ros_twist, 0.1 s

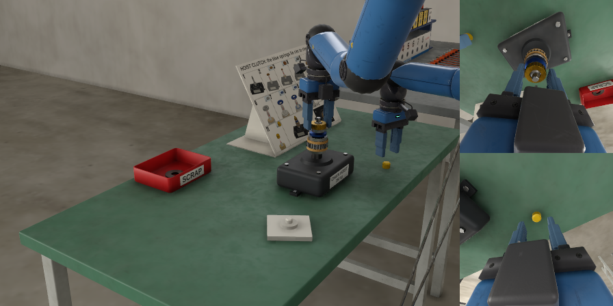R 520 -224 56, 0 0 -100, 0 -100 0, 45. L 564 2 166, 0 0 -100, 20 98 0, 48. Base. Camera -528 917 650, 80 -47 -37, -51 -86 -1

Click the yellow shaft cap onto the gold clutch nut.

right_twist: {linear: {x: -0.003, y: 0.002, z: -0.007}, angular: {x: 0.00, y: 0.00, z: 0.00}}
right_gripper: {position: 0.045}
left_twist: {linear: {x: 0.002, y: -0.003, z: -0.002}, angular: {x: 0.00, y: 0.00, z: 0.16}}
left_gripper: {position: 0.055}
cmd_vel: {linear: {x: 0.000, y: 0.000}, angular: {z: 0.00}}
